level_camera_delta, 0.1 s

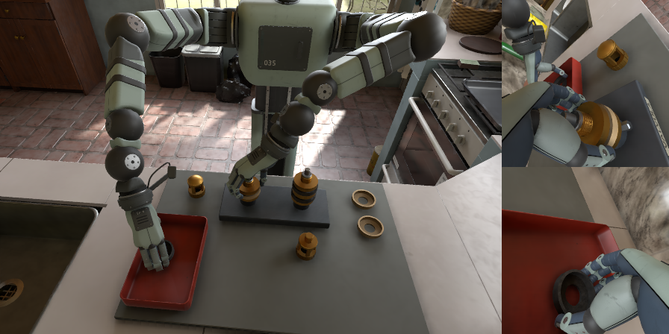R -188 580 353, 0 100 0, 41 0 -91, 53, tips 12 7 105, 18 72 106, 3 72 105, -10 66 102. L 1 529 495, -1 100 0, 94 1 35, 53, tips 13 -8 104, 18 -73 105, 3 -73 106, -11 -67 102. Base. Camera 610, 1 69 73, 100 -1 0

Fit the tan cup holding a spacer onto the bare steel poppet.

R500499500500500500501t500500500i500501500m500501500r500501500 L500499501500500500501t500500500i500500500m500499500r500499500 B500500500
